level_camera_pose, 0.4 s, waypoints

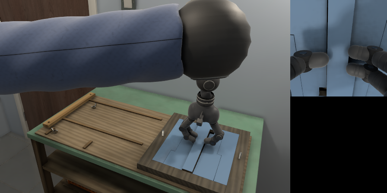R 220 598 761, 2 100 5, -90 0 44, 27, tips 0 -27 159, 15 23 160, -15 23 160. Base. Camera 648, 1 47 88, 100 -1 0
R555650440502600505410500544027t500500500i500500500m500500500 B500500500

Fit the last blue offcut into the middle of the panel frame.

R555651439502600505410500544013t500508496i500493497m500493497
